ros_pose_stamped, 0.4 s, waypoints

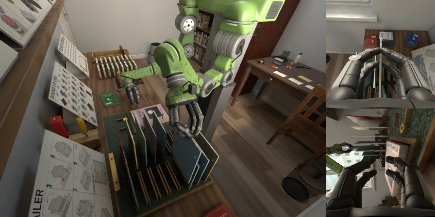R 491 -18 102, 1 99 -14, 3 -14 -99, 21, tips 19 -18 147, 18 19 146, -18 20 146, -18 -18 147. L 447 492 343, 0 72 -69, 100 -1 0, 0, tips 18 7 146, 18 -7 146, -18 -9 147, -18 9 147. Base. Camera 655 717 695, -33 -67 -66, -91 40 5
right_pose: {position: {x: 0.4913, y: -0.0177, z: 0.1022}, orientation: {x: -0.755, y: -0.010, z: -0.012, w: 0.655}}
right_gripper: {position: 0.0211}
right_thumb: {thumb_x: 0.0189, thumb_y: -0.0182, thumb_z: 0.1468}
right_index: {index_x: 0.0184, index_y: 0.0189, index_z: 0.1461}
right_middle: {middle_x: -0.0184, middle_y: 0.0199, middle_z: 0.1464}
right_ring: {ring_x: -0.0184, ring_y: -0.0180, ring_z: 0.1466}
left_pose: {position: {x: 0.4471, y: 0.4915, z: 0.3429}, orientation: {x: -0.653, y: -0.649, z: -0.277, w: 0.276}}
left_gripper: {position: 0.0000}
left_thumb: {thumb_x: 0.0184, thumb_y: 0.0066, thumb_z: 0.1459}
left_index: {index_x: 0.0184, index_y: -0.0066, index_z: 0.1459}
left_middle: {middle_x: -0.0184, middle_y: -0.0086, middle_z: 0.1471}
left_ring: {ring_x: -0.0184, ring_y: 0.0087, ring_z: 0.1471}
base: {forward: 0.0000, left: 0.0000, turn_left: 0.000}

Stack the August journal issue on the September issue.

right_pose: {position: {x: 0.4807, y: 0.0092, z: 0.1865}, orientation: {x: -0.693, y: -0.154, z: -0.156, w: 0.687}}
right_gripper: {position: 0.0201}
right_thumb: {thumb_x: 0.0189, thumb_y: -0.0184, thumb_z: 0.1468}
right_index: {index_x: 0.0184, index_y: 0.0177, index_z: 0.1461}
right_middle: {middle_x: -0.0184, middle_y: 0.0182, middle_z: 0.1462}
right_ring: {ring_x: -0.0184, ring_y: -0.0183, ring_z: 0.1466}
left_pose: {position: {x: 0.4466, y: 0.4916, z: 0.3428}, orientation: {x: -0.653, y: -0.649, z: -0.277, w: 0.276}}
left_thumb: {thumb_x: 0.0184, thumb_y: 0.0047, thumb_z: 0.1450}
left_index: {index_x: 0.0184, index_y: -0.0032, index_z: 0.1442}
left_middle: {middle_x: -0.0184, middle_y: -0.0024, middle_z: 0.1439}
left_ring: {ring_x: -0.0184, ring_y: 0.0022, ring_z: 0.1439}
